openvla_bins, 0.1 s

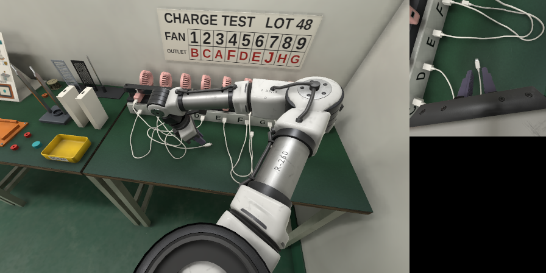R -15 8 674, 48 46 75, 31 71 -63, 21. Base. Camera 1344, 0 -66 -75

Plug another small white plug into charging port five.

132 132 134 128 128 130 48 128 128 128
